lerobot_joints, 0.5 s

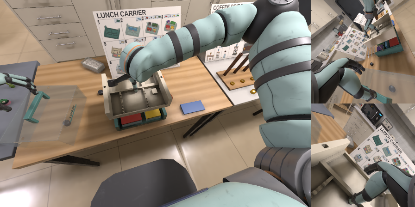R joints 109 49 -91 119 85 -92 129, 499 -45 142, 0 0 -100, 100 1 0, 66, tips 13 0 105, 17 79 106, 4 80 105. L joints 120 106 -107 125 125 -51 0, 450 279 211, 0 0 -100, -67 75 0, 57, tips 13 -5 104, 18 -74 105, 4 -74 105. Torso joints 172. Base. Camera 180 -21 510, 47 -19 -86, -28 -96 6
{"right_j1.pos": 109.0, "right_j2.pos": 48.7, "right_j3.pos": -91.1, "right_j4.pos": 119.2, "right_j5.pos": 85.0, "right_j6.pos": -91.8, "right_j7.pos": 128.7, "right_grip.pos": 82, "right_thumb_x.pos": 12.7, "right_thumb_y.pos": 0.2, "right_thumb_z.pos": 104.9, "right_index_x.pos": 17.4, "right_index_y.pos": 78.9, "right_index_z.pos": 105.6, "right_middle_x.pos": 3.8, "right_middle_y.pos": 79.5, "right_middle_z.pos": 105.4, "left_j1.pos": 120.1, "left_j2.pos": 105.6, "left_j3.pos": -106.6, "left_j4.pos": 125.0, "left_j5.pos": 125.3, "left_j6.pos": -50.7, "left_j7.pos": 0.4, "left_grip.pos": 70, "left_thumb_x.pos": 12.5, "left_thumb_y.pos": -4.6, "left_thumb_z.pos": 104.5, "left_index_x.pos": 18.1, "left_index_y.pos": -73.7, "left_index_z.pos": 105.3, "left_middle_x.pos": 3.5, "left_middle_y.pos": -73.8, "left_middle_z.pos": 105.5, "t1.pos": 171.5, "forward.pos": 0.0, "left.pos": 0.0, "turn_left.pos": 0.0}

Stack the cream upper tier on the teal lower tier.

{"right_j1.pos": 107.9, "right_j2.pos": 48.1, "right_j3.pos": -91.8, "right_j4.pos": 119.0, "right_j5.pos": 84.2, "right_j6.pos": -91.8, "right_j7.pos": 129.2, "right_grip.pos": 64, "right_thumb_x.pos": 13.6, "right_thumb_y.pos": 25.2, "right_thumb_z.pos": 104.3, "right_index_x.pos": 17.6, "right_index_y.pos": 62.7, "right_index_z.pos": 106.1, "right_middle_x.pos": 3.9, "right_middle_y.pos": 70.9, "right_middle_z.pos": 105.2, "left_j1.pos": 120.1, "left_j2.pos": 105.6, "left_j3.pos": -106.6, "left_j4.pos": 125.0, "left_j5.pos": 125.3, "left_j6.pos": -50.7, "left_j7.pos": 0.5, "left_grip.pos": 71, "left_thumb_x.pos": 12.2, "left_thumb_y.pos": -4.3, "left_thumb_z.pos": 104.5, "left_index_x.pos": 18.0, "left_index_y.pos": -73.9, "left_index_z.pos": 105.3, "left_middle_x.pos": 3.6, "left_middle_y.pos": -74.5, "left_middle_z.pos": 105.5, "t1.pos": 171.6, "forward.pos": -0.1, "left.pos": -0.1, "turn_left.pos": 0.0}
